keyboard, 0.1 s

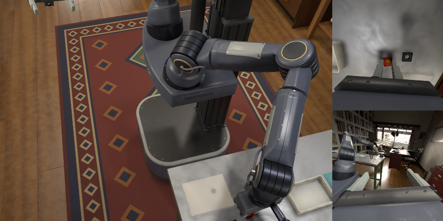R -378 616 880, 45 7 -89, -87 -21 -45, 110. L 234 839 267, 0 100 0, -95 0 -31, 22. Camera 859, 0 81 59, 100 0 0

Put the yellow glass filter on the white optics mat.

L> f1
